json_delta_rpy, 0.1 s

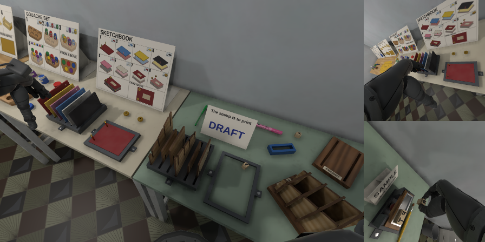R -29 -680 134, -20 17 -97, -65 -76 0, 3, tips 15 35 124, 15 61 125, 7 45 63, -10 42 56, -22 42 51. L 484 292 283, 0 0 -100, -100 0 0, 96, tips 15 12 123, 21 -106 124, 4 -106 125, -13 -107 122, -28 -104 102. Base. Camera 70 -17 632, 63 -13 -76, -21 -98 0

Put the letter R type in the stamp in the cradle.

{"right": {"position": {"x": 1.2, "y": 0.5, "z": -0.9}, "grip": 0.00}}
